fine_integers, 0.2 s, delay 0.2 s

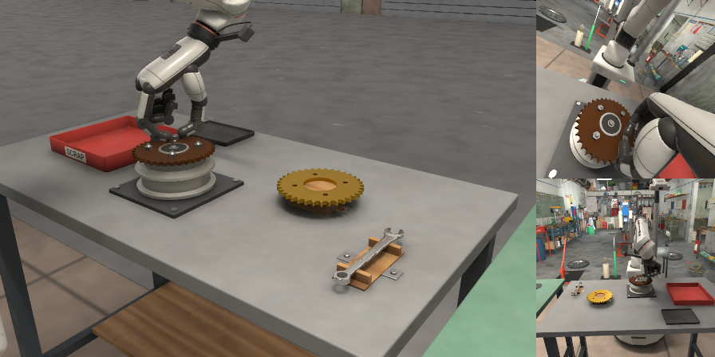R 590 49 81, 0 0 -100, -94 33 0, 1, tips 24 49 155, 26 81 158, 9 62 105, -14 57 94, -31 55 85. Base. Camera 18 -751 409, 66 64 -39, 69 -73 -1
59038,4881,8133,18116,-25617,20,139,2434,4852,15472,2561,8057,15755,930,6185,10491,-1383,5745,9354,-3058,5542,8471,0,0,0

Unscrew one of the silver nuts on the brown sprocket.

58932,4839,8011,23837,-20436,-2,0,2533,5448,15154,2663,7540,15364,932,6085,9991,-1383,5745,8954,-2958,5643,8071,-1,-11,0
